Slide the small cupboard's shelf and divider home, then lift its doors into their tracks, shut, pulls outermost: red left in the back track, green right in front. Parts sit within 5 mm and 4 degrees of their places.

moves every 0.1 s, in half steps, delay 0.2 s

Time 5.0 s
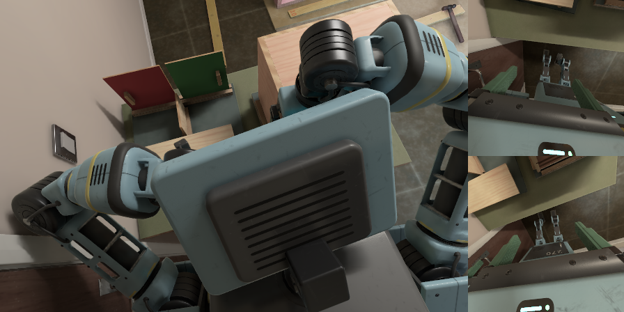C571 R522632309500600500599500515110e593607304 L471652275500600501599500514110e398623270

hold
B498498501
B493493504
B486486508
B479478512
B473472515
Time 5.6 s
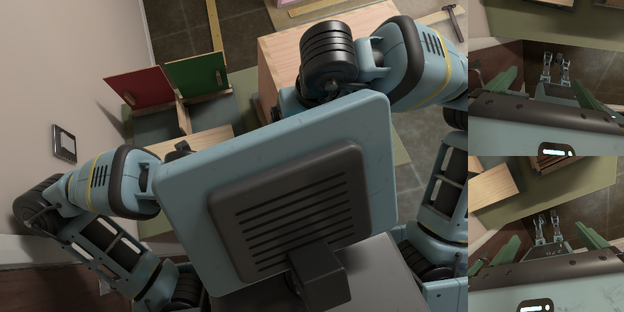C571 R524632308500600500599500516110e595607303 L473652273500600500599500515110e401623266

B470469517
B467466518
B467465518
B468467518
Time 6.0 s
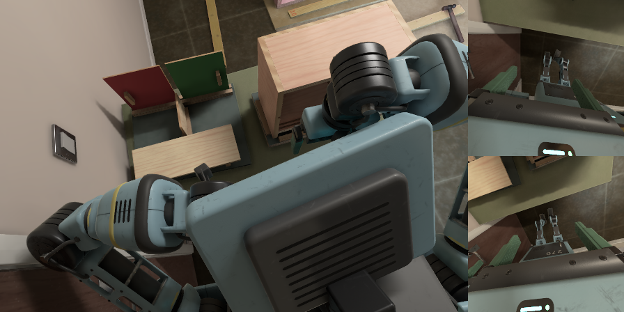C571 R535632297500600500598500521110e606607296 L486652259500600501598500520110e413623250

B470469517
B474473515
B480479512
B486486508
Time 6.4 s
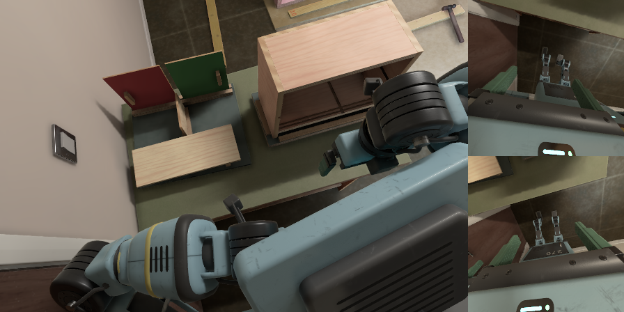C571 R547632286500600500597500526110e617607290 L500652246500600501597500525110e427623234

B493493504
hold
hold
hold
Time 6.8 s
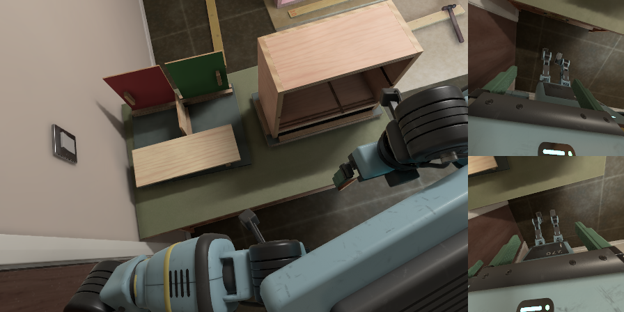C571 R550632284500600500596500528110e621607288 L504652243500600501596500527110e432623229

hold
hold
hold
hold
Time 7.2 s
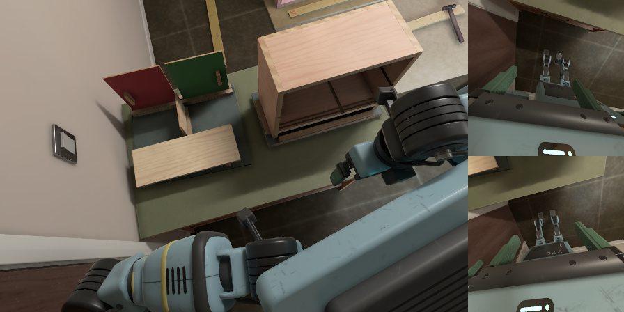C571 R550632284500600500596500527110e621607288 L503652243500600501596500526110e431623229

R499502502500500500460 L499500502500500500460
R497508501498504504460 L504500502496496495460
R495518502496508507460 L508498502492490489460
R489532508493514510460 L513498505485482481460
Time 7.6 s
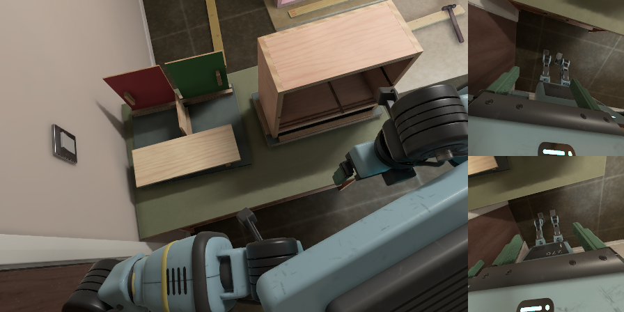C571 R550633284499600500596501527087e621607288 L504652243501600500596499528087e431623229

R485546512490518515471 L519498507480476474471
R485554512486522518500 L521496511474472468500
R485556512485526521500 L526492511471470465500
R484558510482526522500e538540517 L529488513467468463500
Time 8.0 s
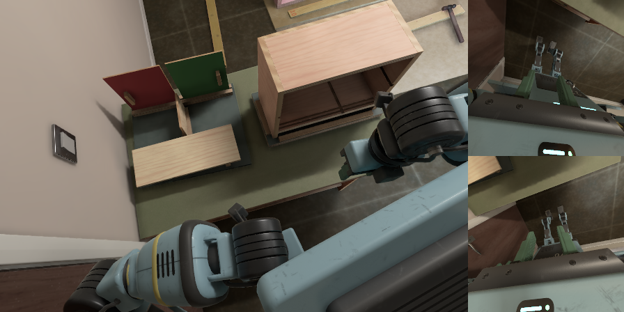C571 R547642286488599494598512514043e625614292 L507651245520597487589487544044e428628229

R485556508483526520500e537540515 L531486514467470463500
R486552506483524520500e535546516 L532484517466472462500
R487550504481524519500e537550515 L532484516465474459500
R487544503478524520500e536544509 L531480518465478459500
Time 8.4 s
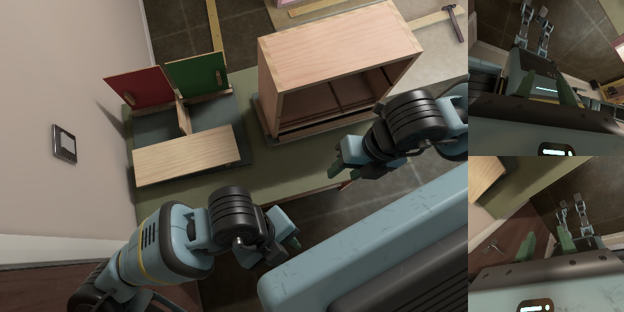C571 R543654288471595485596528492043e633623296 L514648248550582472572479566044e425636228

R488544501479524519500 L531478518464480461500e488536496
R490542502479524519500 L533474519461482462500
R489538499479526519500 L532472521462482460500
R490538497477524518500 L531474523462484460500
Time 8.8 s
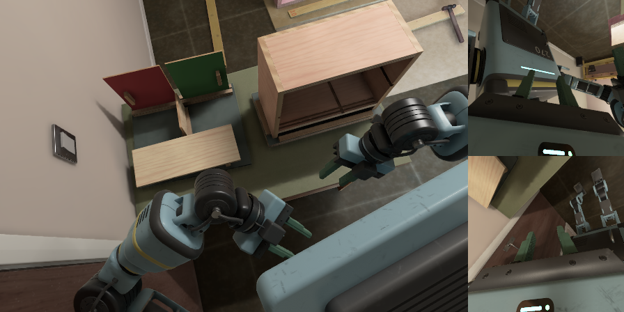C571 R541663288455586477588538470043e641632297 L521643252575554463554481582044e423644228

R490534497477524519500 L528470524460486459500
R491532495477524518500 L526470524458488460500
R491530495476522517500 L526472524458490460500e503548508
R492526494476522517500 L524472524459492461500
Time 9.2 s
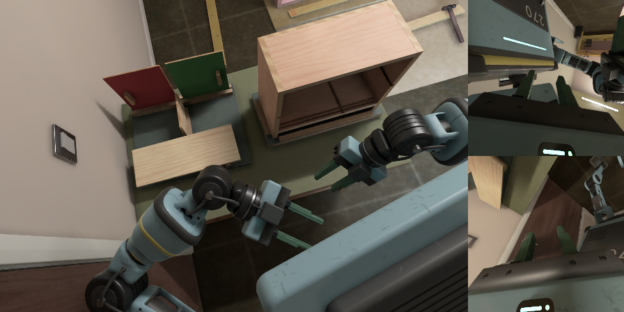C571 R539671287439575473575542448043e648642297 L527637257590518461541494591044e423654230

R492526494476524517500 L520472526459492461500
R494524495474522516500 L518474527458492460500
R495522493474522516500 L514474525457494462500
R493520492475522514500 L511476526456496464500
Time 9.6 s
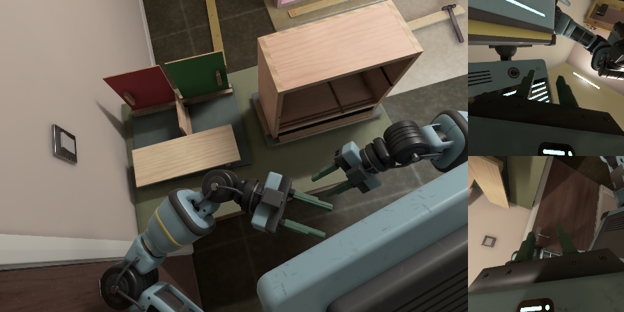C571 R537676286426562472559538429043e654650296 L532631262592480467536511593044e424666232

R495518493473522513500 L509478527454498463500e520568508
R495516493473520513500 L504482527454498463500
R497516494473520513500 L500484527455500465500
R497514492473520513500 L493488526455502465500
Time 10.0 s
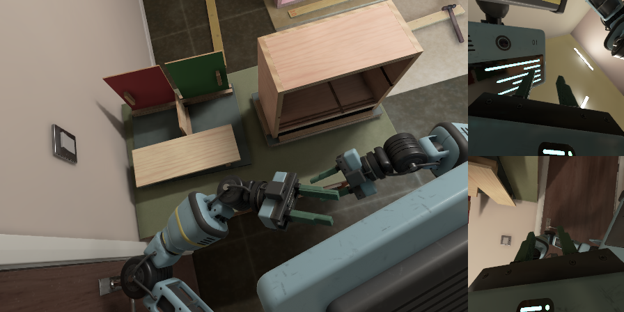C571 R536680284416548473543528414043e658656294 L533626268582446482540532586044e429681234

R499514493473520513500 L489490526454504467500
R498512495471520512500 L484494526452506466500
R498510495469520511500 L477498527452506466500
R498510495471520512500 L471502526454508467500e550586472
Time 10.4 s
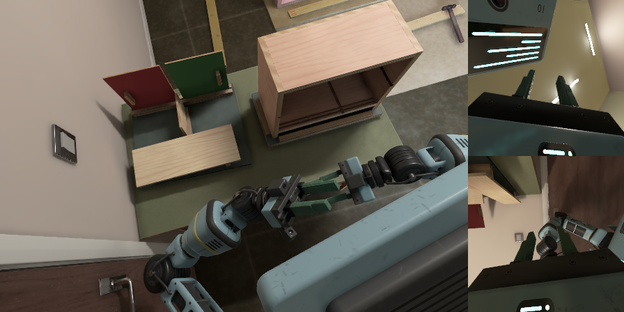C571 R535683283408533479526510404043e662661292 L531624274564423505554550568044e437699232

R500510496469518511500 L465506525455510465500e554582465
R501508498469518511500 L456512524455512465500e563584456
R503508499469518511500 L450518524455514465500e570584448
R503508499469516511500 L442524524458516465500e572578443
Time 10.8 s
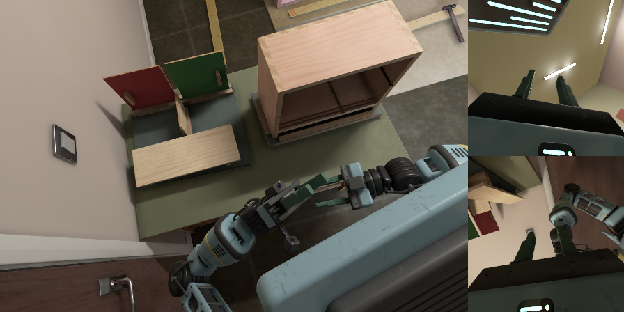C571 R535685282404522485514491401043e664662290 L524625279547416526569554548044e449717225

R502510501468514510500 L436530523458516463500e579572437
R503510504468514510500 L428540526459516461500e580564431
R504510505468514510500 L422550525461518462500e581554429
R505510507466512509500 L417560525462518460500e579544430
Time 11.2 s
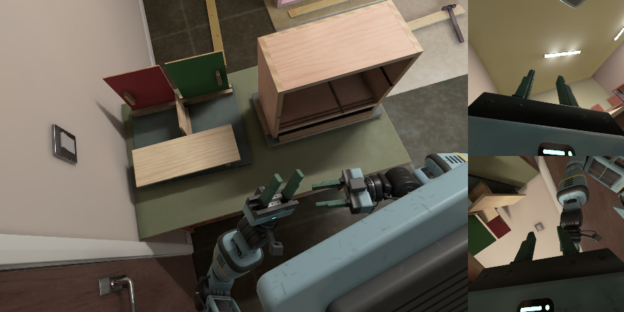C571 R536687283401510493503466406043e666667288 L508633285527418551589541519044e464732211

R506512510467512508500 L416568527463518458500e586536434
R507514513469510509500 L419574526466518458500e582526441
R506514514471506508500 L420580524467518458500e576518449
R507518517473504504500 L425586524467516458500e562512458
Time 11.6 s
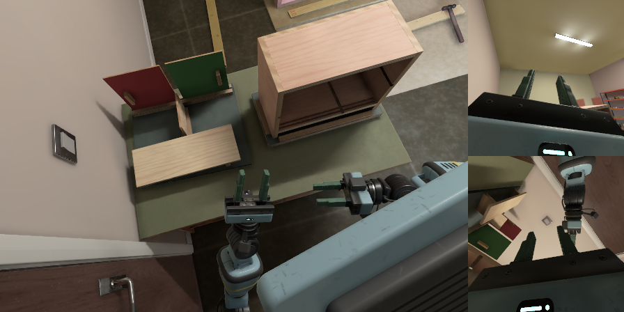C571 R537689284400504498499447415043e668677284 L492646290514427567598518500044e481740197

R508516515475504505500 L425588522471516456500e553508467
R509518518476502503500 L427590523472516454500e543504473
R512522520474502502500 L432592523474518455500e535500480
R517528524472500501500 L434594522475516453500
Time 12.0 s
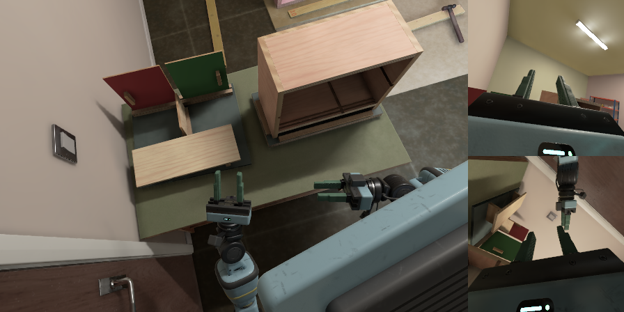C571 R539693289400501500499430429043e670692277 L474667295501443582597481486044e492742189

R522538527469498500500e502546461 L435598521476516451500
R527542530465494498500e503534468 L438596520476514450500
R532544530465492498500e505524473 L440596521477514448500
R539548529465490498500 L440596521478512446500
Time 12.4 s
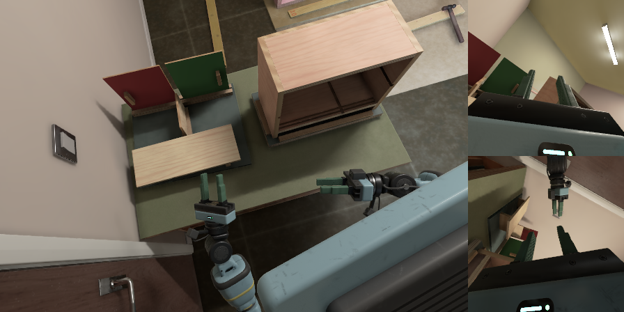C571 R543700294400501498500417445043e670701268 L462685299494457590584449481044e496742187

R543548526466488496500 L443596520480510447500
R547544522467486494500 L444592516481508445500e509500518
R550542517467484494500 L446590517481506445500e509498522
R553538511467482494500 L449588516484504444500e502498526
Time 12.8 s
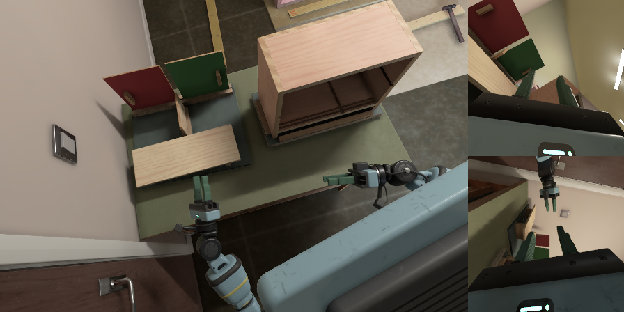C571 R552710300401503489501405467043e672703265 L450706304489475596555418485044e497742189

R552534509469482495500 L449588516485504445500e498498526
R547528504472482497500 L452580514485502450500
R542520501477482497500 L459566510487500455500
R534514500483486498500 L470550507491498466500
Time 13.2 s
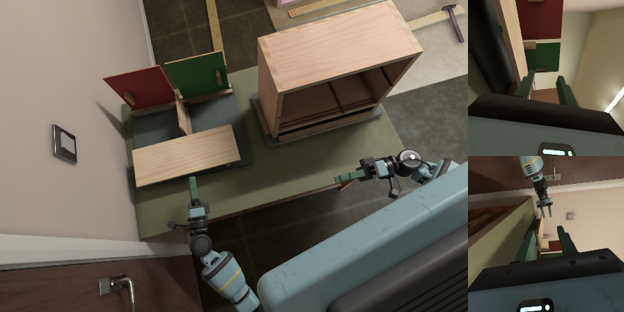C571 R563717302403502475501401490043e673702264 L440724307485491599519402494044e497741195

R521508499489492499500 L481532506496500478500
R509504500 L492516503497500489500
hold
hold
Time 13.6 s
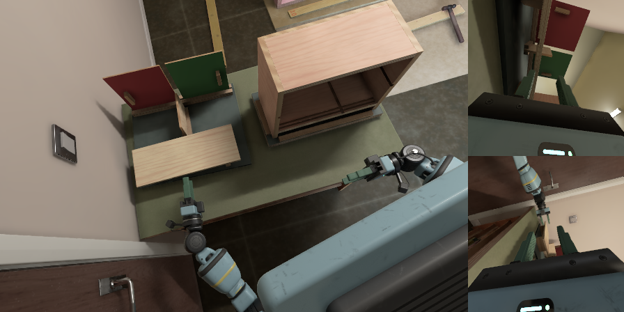C571 R568720302405500468500400499043e673702265 L435732308484499599500400499044e495741197

L499504511500500500500
L494512524499500497500
L491520540
L489524548497500496500
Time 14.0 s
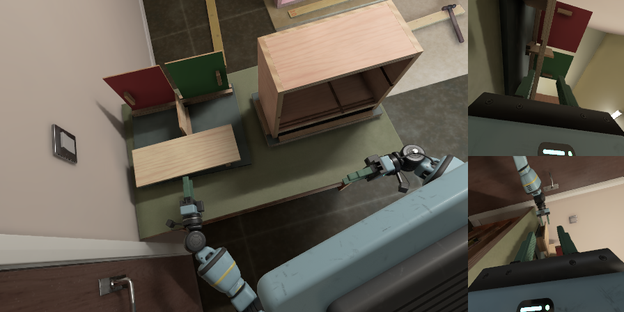C571 R568719302405500469500400499043e673702265 L435733311484500599499400500044e495741199

L490520551
L490512549
L491506547
L491502543
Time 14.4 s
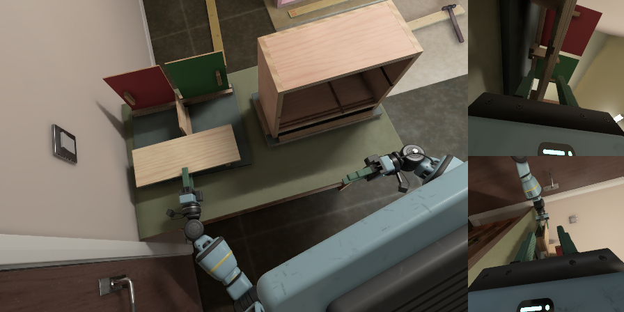C571 R568719302405500469500400499043e673702265 L433737321484501599498400501044e490739207

L492502537
L494502529498498499500
L496502516
hold
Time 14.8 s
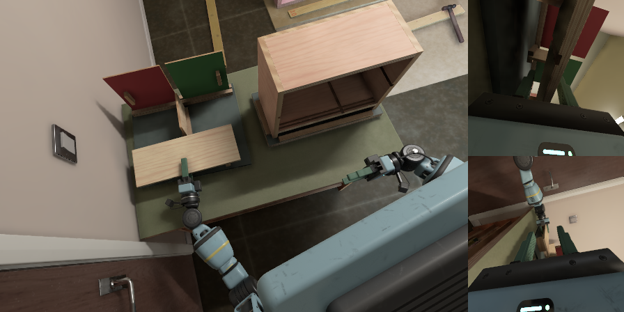C571 R568719302405500469500400499043e673702265 L431737330484502599497400501044e487737214

hold
hold
L501500498500500500460
L502500501500500500460
L502500501500500500460
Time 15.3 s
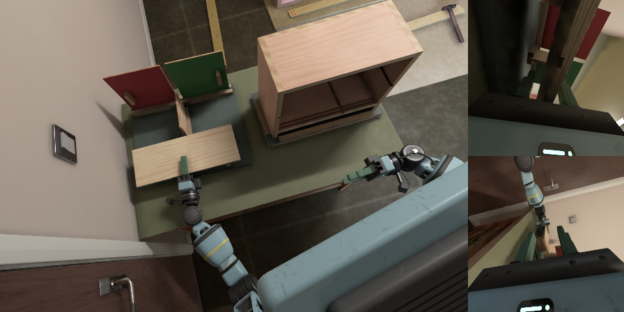C571 R568719302405500469500400499043e673702265 L431737330483502599497400501041e487737215

L500498500
R500500500
hold
hold
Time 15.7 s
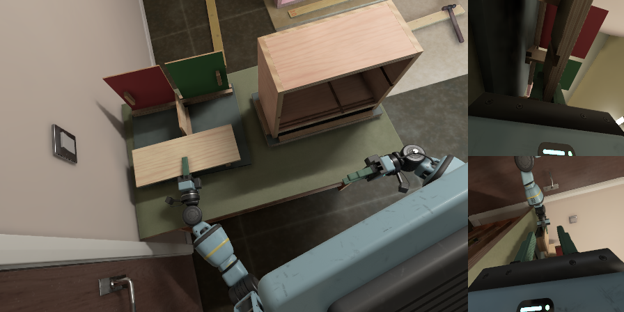C571 R568719302405500469500400499043e673702265 L431736330483500599499400500012e487737215

hold
R497500501 L502492496
R496500500 L509478491497502496500e516502499
R495500497 L524466476500506496500
R496500495 L541462460503510499500
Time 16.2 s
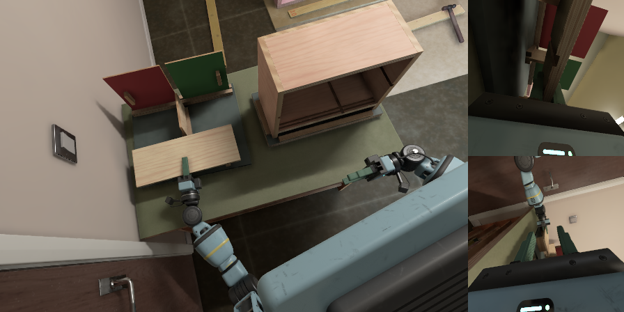C571 R568719302405500469500400499043e673702265 L432736330484502599498400502012e489737214

R493500496 L560470441504514502500
R491500495 L573478428504520502500
R488500496 L583484421503524499500
R487500495 L590484425503528499500
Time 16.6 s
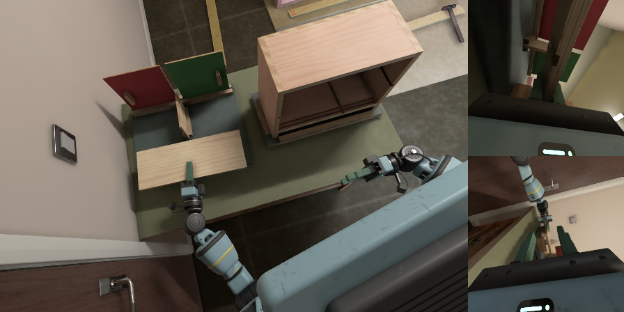C571 R567719301405500469500400499043e672702265 L441730320492502600497400502012e495740203

R485500494 L590486439504534500500e512506432
R485500494 L588486451504538500500
R483500494 L582486468504538500500
R481500493 L575488478503538499500
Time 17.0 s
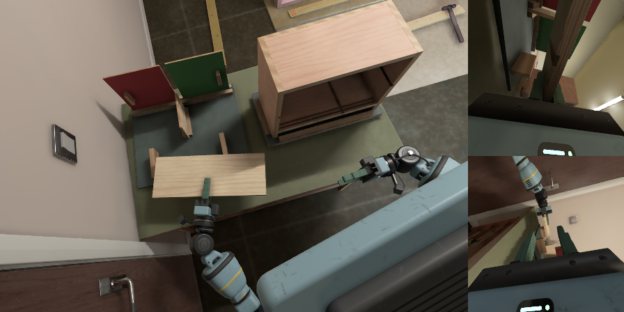C571 R564719300405500469500400499043e671703266 L459728305514502599497400502012e497742189

R480502492 L569490484503538499500
R477500493 L568490486503540499500
R477500493 L567490487503540499500
R477500493 L565490487503538499500
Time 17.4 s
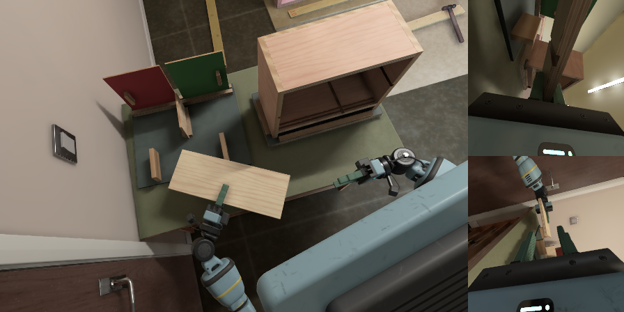C571 R559719299405500468500400499043e669705267 L475726300541501591497400502012e491741186

R477500493 L566490485503538499500e484498514
R480500492 L565490484503536499500
R483500494 L566490485503538499500
R485500494 L565492484501538498500
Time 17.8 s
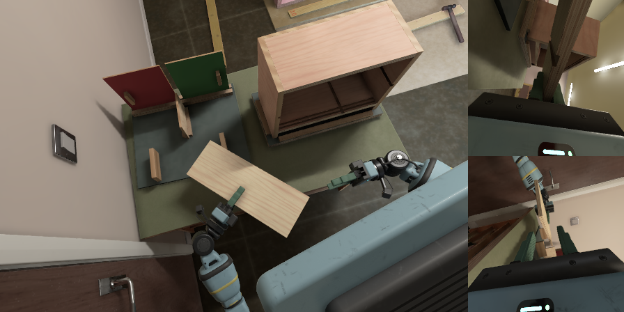C571 R554719297405500469500400499043e666706268 L489724297566500575498400502012e486741188

R485500494 L562490485501536498500
R485500494 L563492483501536498500
R488500496 L561490482503538499500
R491500495 L559490481504538497500
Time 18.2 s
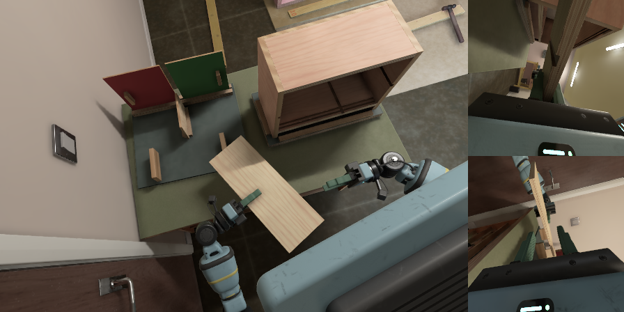C571 R551719296405500469500400499043e664708268 L503722293584499554498400502012e482740193

R493500496 L558492483501536498500
R494500499 L551492484501532498500
R494500499 L540492487501524498500
L526494493501516498500
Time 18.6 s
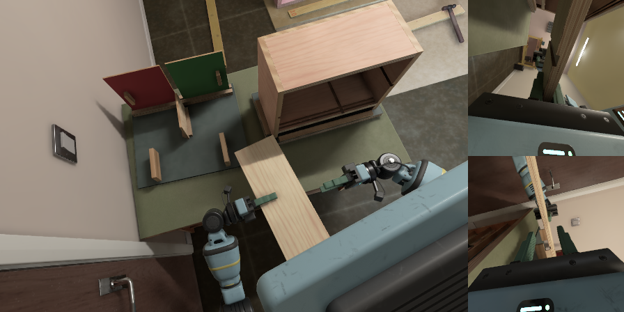C571 R549719295405500469500400499043e664708269 L517721289597498525498400501012e480739201

R498500499 L513498496
hold
hold
hold
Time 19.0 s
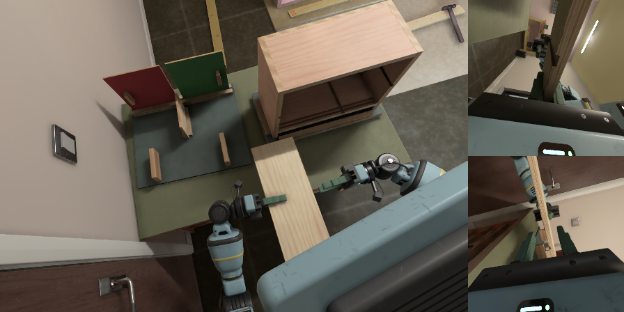C571 R548719295405500469500400499043e663708269 L521720288598498518498400501012e480739203

hold
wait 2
R488500494498500499500
R473498491
R457498487499500497500
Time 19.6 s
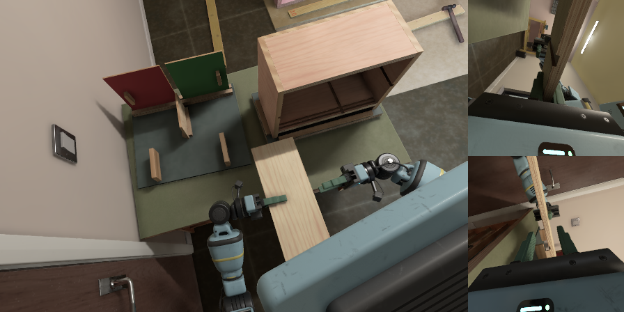C571 R547719295405500469500400500043e663709269 L521720288598498518498400501012e480739203

R450500483
R448500482498500499500
R453498482
R456500484
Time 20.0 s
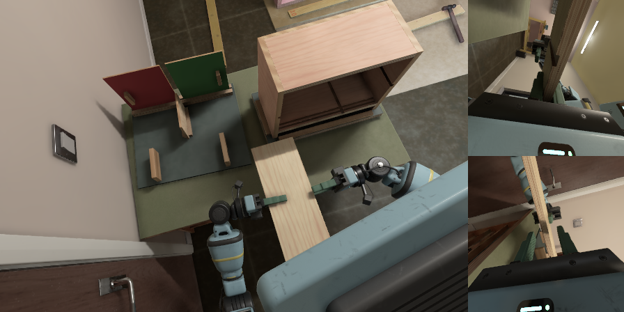C571 R537719292405501469499400501043e657711272 L521720288598498518498400501012e480739203

R458500485
R465500489501500498500
R473500491
R485500494
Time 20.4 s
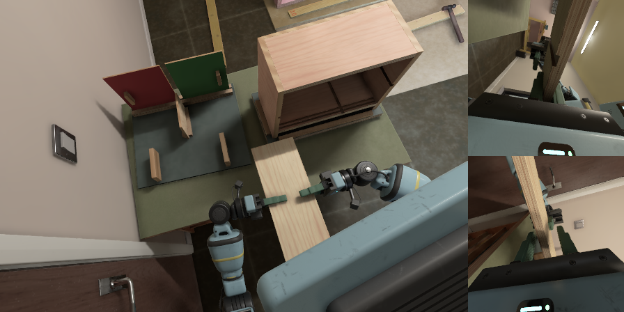C571 R529719289405501468498400501043e651713274 L521720288598498518498400501012e480739203

hold
R500500500
hold
R500500500500500500460
R500500500500500500460
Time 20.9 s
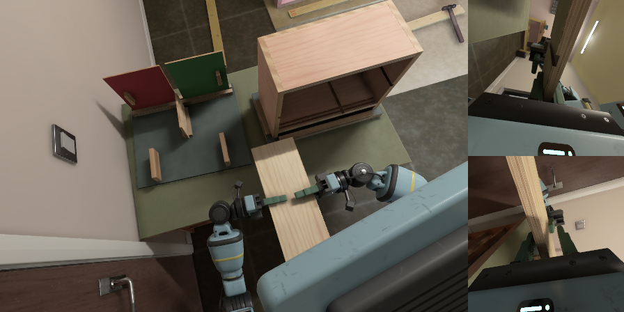C571 R527719288405502469498400501043e649713275 L521720288598498518498400501012e480739203

R500500500500500500466
hold
L500498500501500498500
hold
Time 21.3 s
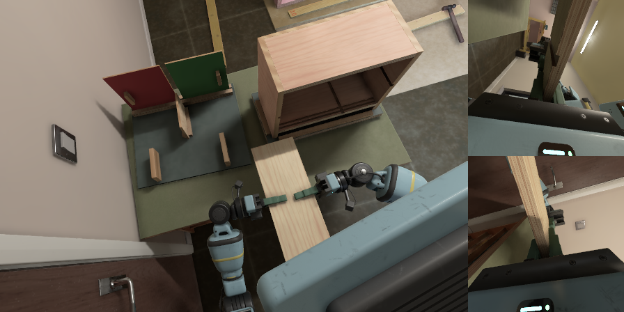C571 R527719288405502469498400501012e649713275 L521720288598498518497400501012e480739203

hold
hold
L500500500500500500524
hold
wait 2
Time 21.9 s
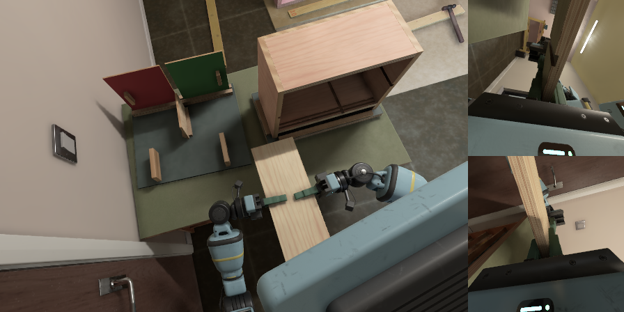C571 R527720288405502469497400501012e649713275 L521720288598498518498400501036e480739203

hold
hold
R508496502 L492500498
R521498507499502502500 L476500494
R540496514499508502500 L452500493501500503500
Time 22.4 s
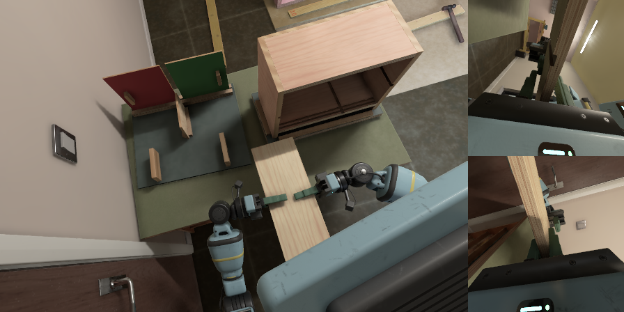C571 R527719288405502468497400500012e650713275 L520720288598498518497400501036e480739203

R556494518500516500500 L428498492502496505500e466494496
R561490518500524500500 L420492497506492510500
R550486512500530500500 L433486508509488518500
R537482510501534498500 L445480519510484523500
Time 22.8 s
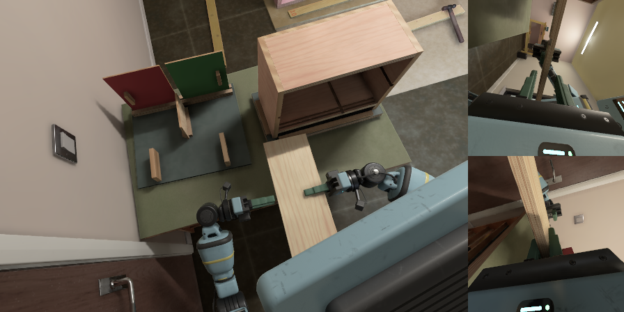C571 R538719292402503480497400501012e661710270 L507720286598501521501400499036e473737202

R531480509501534498500 L450480526513480527500
R532482508499534497500 L452480527514478530500
R534482508499536497500 L454478528514478530500
R534482508501534498500 L454476528514480530500
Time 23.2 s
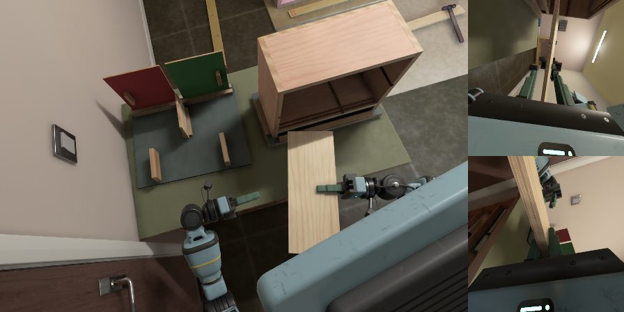C571 R545715294400505506495400502012e672704264 L495716291592517535521403492036e465735203

R534480513501534498500 L451474529514480530500
R533480519503536499500 L451476529514478530500
R533482524503536499500 L451476529514478530500
R533484528502536501500 L453476525512480529500
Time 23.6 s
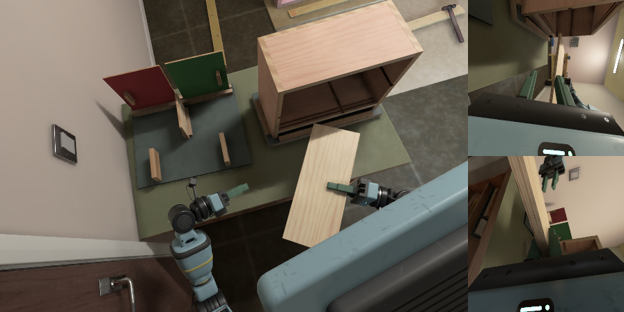C571 R553712297406507533493400503012e679697261 L485710298580532551544411487036e459731204

R533482537503536504500 L453476525513480527500e484488510
R533484542503536504500 L459480522511482522500
R533484544504534502500 L474486516508488515500
R533484546504534502500 L485492508504492509500
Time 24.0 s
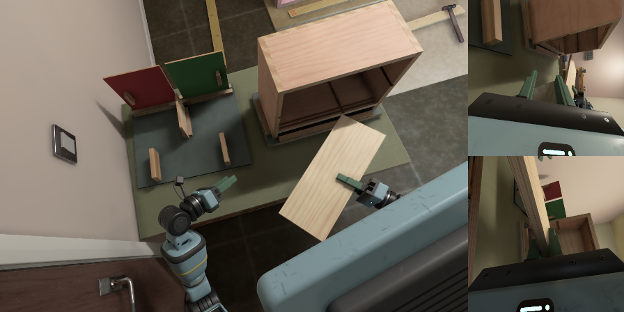C571 R560709304419506558495400504012e680697259 L475706303564540565562422487036e454729206

R534484547505536503500
R533486546504536505500
R530484551504536505500 L500500500
R522488558504536502500
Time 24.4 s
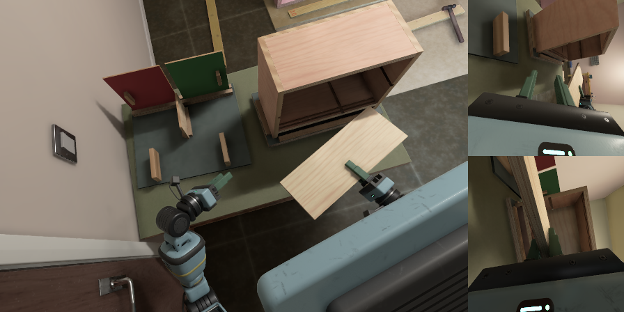C571 R568706314437504578498400503012e678700259 L473705304560542568565425488036e454728206

R514490568504536502500
R506492571505532503500
R501494568505526503500
R495494558504516500500
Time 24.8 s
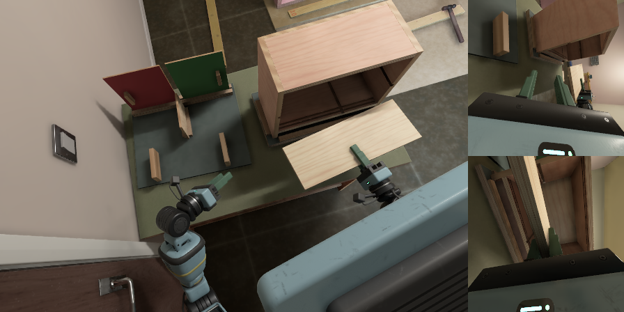C571 R571704328460501592500400501012e669709263 L473705304560542568565425488036e454728206

R492496546502508501500
R494498529
hold
R499496502
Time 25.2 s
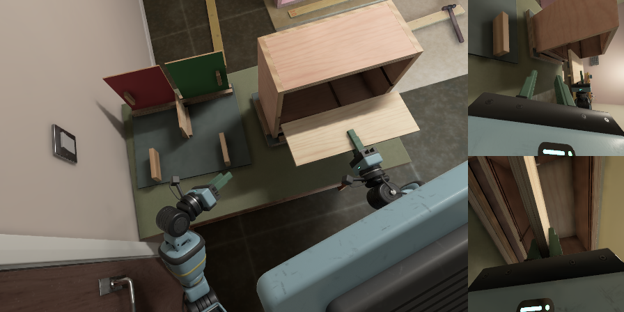C571 R570704339468500595500400500012e662712266 L473705304560542568565425488036e454728206

R498496499503500499500
hold
hold
R501498498
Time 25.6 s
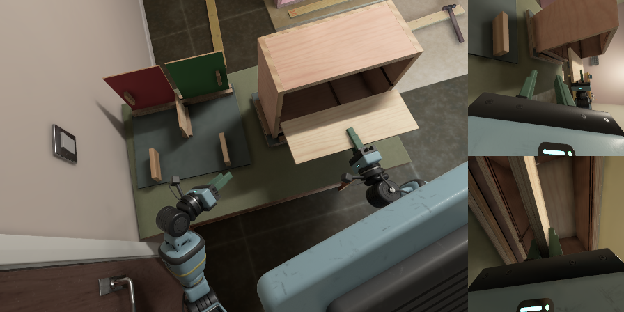C571 R570704339468500595500400500012e662712267 L473705304560542568565425488036e454728206

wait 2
R500498500
hold
R499498502
R499496506502500501500
R497496510504502502500
R496496512
R496496512502500501500
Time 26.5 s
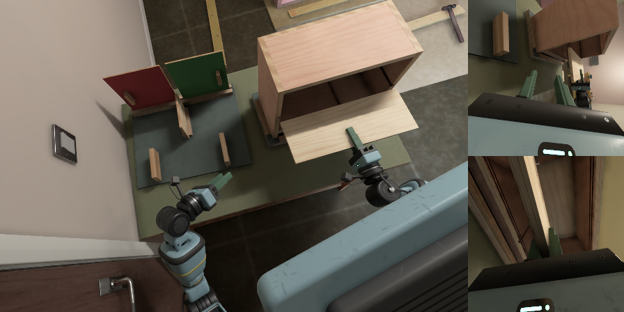C571 R570704340468499595500400499012e661712267 L473705304560542568565425488036e454728206

R499494511
R497496510
R497498510
R495498509
